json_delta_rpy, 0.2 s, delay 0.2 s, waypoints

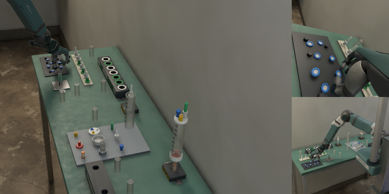R 506 432 13, 0 0 -100, 74 68 0, 13, tips 17 27 106, 18 67 108, 6 43 74. Base. Camera 497 -1267 980, 21 81 -56, 98 -21 6

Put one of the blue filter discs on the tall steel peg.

{"arm": {"position": {"x": -0.6, "y": -0.1, "z": -3.5}, "rotation": {"roll": 0.3, "pitch": 0.1, "yaw": 0.1}, "grip": 0.09, "thumb": {"thumb_x": 0.0, "thumb_y": 5.0, "thumb_z": 0.0}, "index": {"index_x": 0.0, "index_y": -5.0, "index_z": 0.0}, "middle": {"middle_x": 0.0, "middle_y": 0.0, "middle_z": 0.7}}}
